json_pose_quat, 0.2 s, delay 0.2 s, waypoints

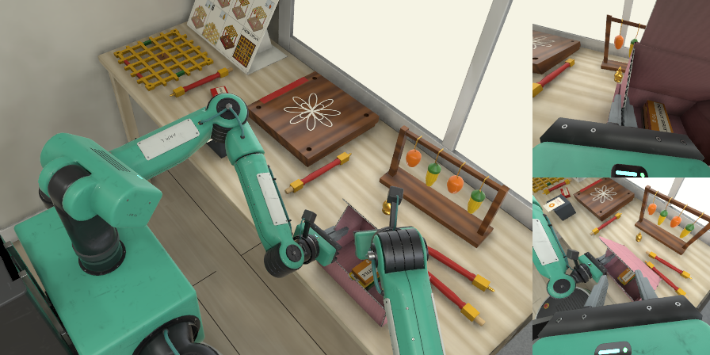R 527 -221 1040, 44 52 -74, 82 -56 10, 50. L 592 -78 848, 95 6 -32, 7 -100 3, 2. Base. Camera -14 -568 1894, 40 53 -75, 80 -60 0
{"right": {"position": [0.527, -0.221, 1.040], "rotation": [0.129, -0.816, -0.450, -0.340], "gripper": 0.050}, "left": {"position": [0.592, -0.078, 0.848], "rotation": [0.010, -0.812, -0.035, -0.582], "gripper": 0.002}, "base": [0.000, 0.000, 0.000]}

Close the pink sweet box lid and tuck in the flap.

{"right": {"position": [0.585, -0.199, 1.046], "rotation": [0.157, -0.737, -0.578, -0.312]}, "left": {"position": [0.592, -0.077, 0.848], "rotation": [0.012, -0.810, -0.035, -0.586], "gripper": 0.000}}
